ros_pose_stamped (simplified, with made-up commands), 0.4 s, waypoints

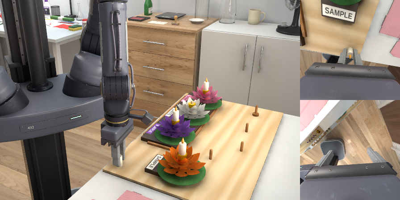R 395 -393 283, 0 0 -100, 0 -100 0, 110. L 365 120 31, -1 0 -100, 63 -77 0, 21. Base. Camera 1106 -193 585, -79 44 -42, 49 87 0
right_pose: {position: {x: 0.3948, y: -0.3932, z: 0.2829}, orientation: {x: -1.000, y: 0.000, z: 0.001, w: 0.000}}
right_gripper: {position: 0.1100}
left_pose: {position: {x: 0.3652, y: 0.1204, z: 0.0312}, orientation: {x: -0.942, y: -0.336, z: 0.003, w: 0.001}}
left_gripper: {position: 0.0212}
base: {forward: 0.0000, left: 0.0000, turn_left: 0.000}

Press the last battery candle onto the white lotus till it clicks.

right_pose: {position: {x: 0.3950, y: -0.3932, z: 0.2827}, orientation: {x: -1.000, y: 0.000, z: 0.001, w: 0.000}}
left_pose: {position: {x: 0.3649, y: 0.1217, z: 0.0436}, orientation: {x: -0.942, y: -0.336, z: 0.003, w: 0.001}}
left_gripper: {position: 0.0107}
